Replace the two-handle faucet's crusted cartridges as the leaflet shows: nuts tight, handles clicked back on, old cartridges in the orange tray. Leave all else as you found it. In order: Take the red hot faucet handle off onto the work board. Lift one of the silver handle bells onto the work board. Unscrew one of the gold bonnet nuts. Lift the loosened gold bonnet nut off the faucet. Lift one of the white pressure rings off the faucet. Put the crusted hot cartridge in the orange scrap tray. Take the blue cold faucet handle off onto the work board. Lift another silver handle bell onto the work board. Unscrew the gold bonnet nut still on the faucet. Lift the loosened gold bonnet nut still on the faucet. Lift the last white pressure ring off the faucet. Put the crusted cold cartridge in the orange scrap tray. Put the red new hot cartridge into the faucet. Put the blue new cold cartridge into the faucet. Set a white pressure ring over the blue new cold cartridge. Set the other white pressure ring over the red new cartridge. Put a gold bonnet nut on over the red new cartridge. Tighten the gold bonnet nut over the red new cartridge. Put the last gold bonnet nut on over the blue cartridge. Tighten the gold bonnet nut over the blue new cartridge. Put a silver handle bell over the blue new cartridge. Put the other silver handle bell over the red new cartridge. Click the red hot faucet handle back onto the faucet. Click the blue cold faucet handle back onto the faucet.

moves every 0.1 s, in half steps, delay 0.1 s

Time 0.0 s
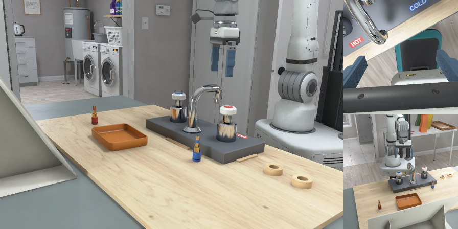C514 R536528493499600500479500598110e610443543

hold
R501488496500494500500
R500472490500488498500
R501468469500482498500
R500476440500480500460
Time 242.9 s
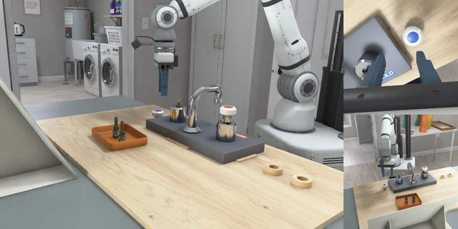C514 R492549510500600500488500599053e574453534

R485542521500538500500
R490534514500540500500
R496522507500532500500
R498508501
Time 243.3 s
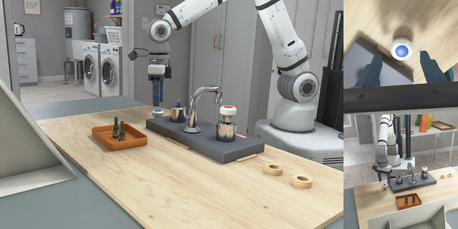C514 R488559515500600500517500599060e568456535

R500502500500504500500
hold
hold
R502518500
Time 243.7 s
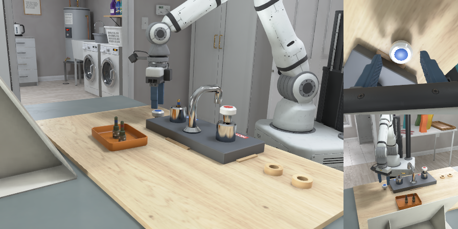C514 R488560515500600500524500597060e568456535

R504536501
R502544500
R500536500
R500522500
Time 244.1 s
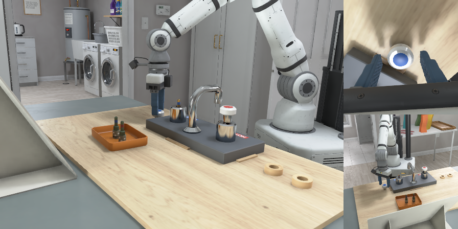C514 R488565516500600500524500597060e565457534

hold
hold
R500498500500500500460
R500500500500500500460
R500500500500500500460
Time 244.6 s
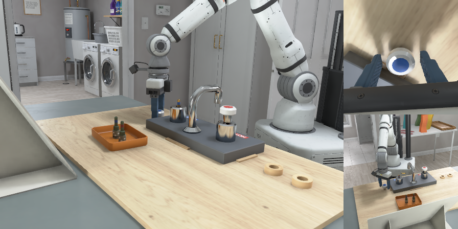C514 R488569516500600500524500597060e564458534

hold
R500498500500500500460
R500498500500500500460
R500498500500500502490
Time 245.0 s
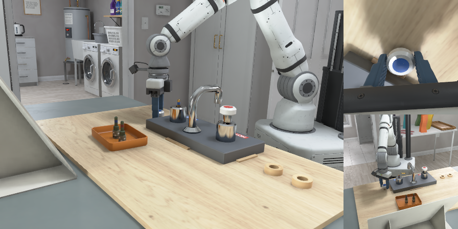C514 R488569515500600500524500597041e564458534

R500500500500500502490
R502500500500500500490
hold
hold
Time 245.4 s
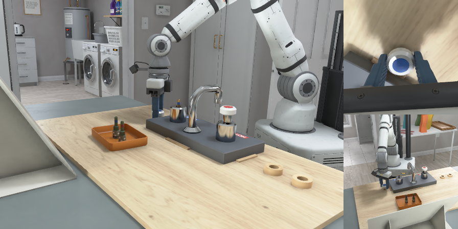C514 R488569516500600500524500597040e564458534

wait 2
R501476496500484500500
R504450493500468500500
R515430481500460500500
R526424467500460500500
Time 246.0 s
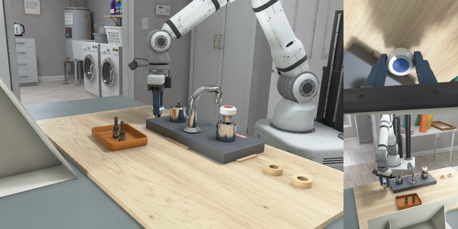C514 R489564515500600500512500599040e566457534

R533426456500462500500
R536430451500462500500
R539436448500460500500
R542442444498460500500
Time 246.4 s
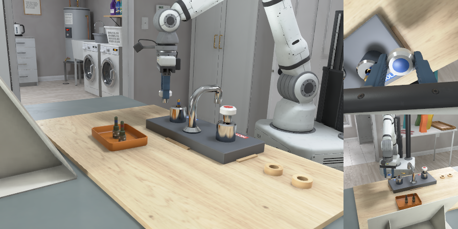C514 R495548506499600500483500599040e577452533

R539456450499462498500
R531474456500462498500
R520500470500462500500
R512516484498464500500
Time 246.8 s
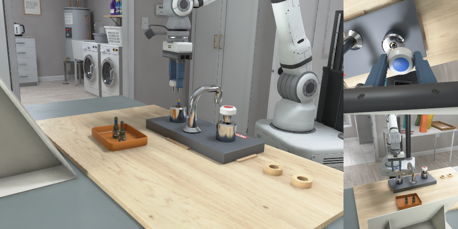C514 R503539495500600500455500589040e584449532

R505516495498478500500
R502506499500492500500
hold
hold
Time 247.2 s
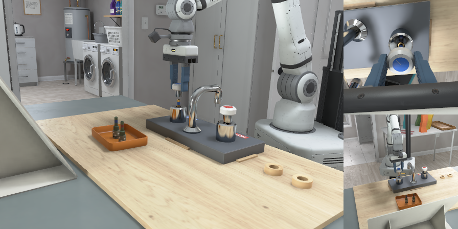C514 R505541493500600500440500580040e584449531

R498514500
R498528500
R498534500
R500530500
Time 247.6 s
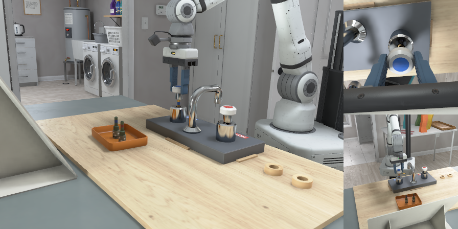C514 R505545493500600500441500580040e582450530

R500526500
R500522500
R500516500
hold
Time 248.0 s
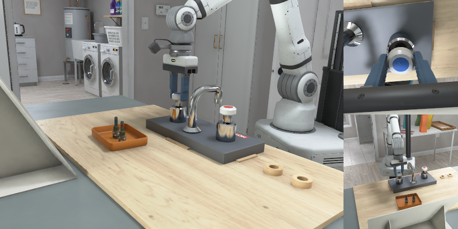C514 R505549493499600500441500580040e581451530

R500510500
R500504500
R500498500
R500494500
hold
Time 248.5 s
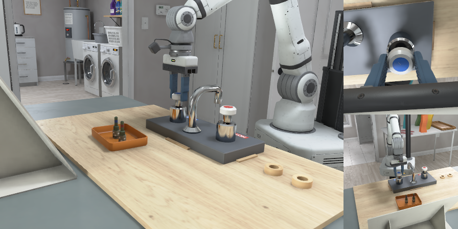C514 R505549493499600500441500580040e581451530

hold
R500494500500500500520
hold
hold
hold
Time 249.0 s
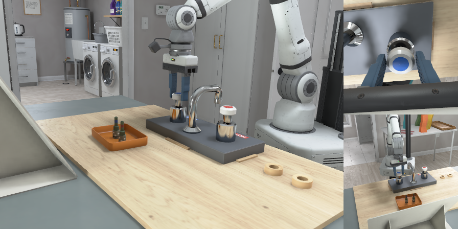C514 R505548493499600500440499580051e582450530

hold
hold
R500486500
R500462500
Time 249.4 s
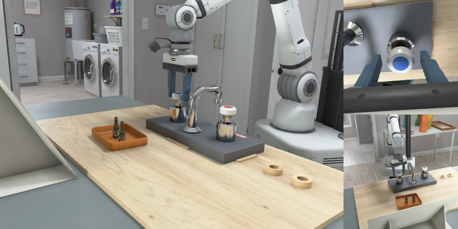C514 R505548493500600500441500580060e582450530

R500438500
R500424500
R500418500
R502416500
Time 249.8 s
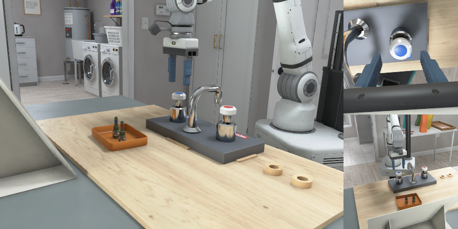C514 R505534493499600500441500580060e585449531

R502424500
R500438500
R500460500
R500482500
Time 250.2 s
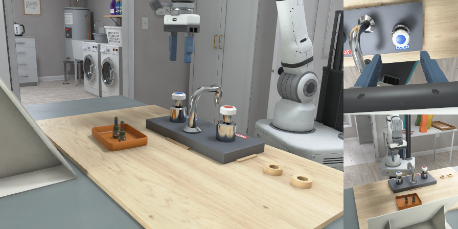C514 R505519493499600500441499580060e588448533

hold
hold
hold
hold
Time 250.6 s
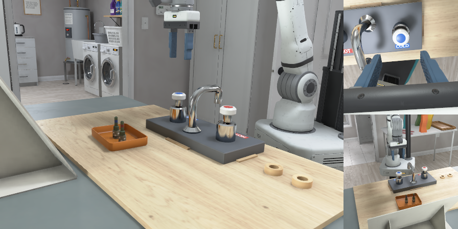C514 R505518493499600500441500580060e589448533

hold
hold
hold
hold
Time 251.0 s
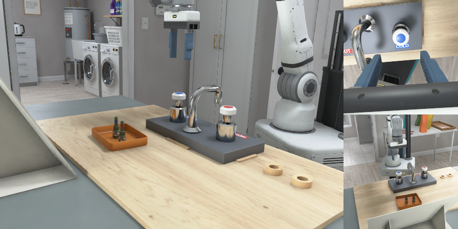C514 R505518493499600500441500580060e588448533

done
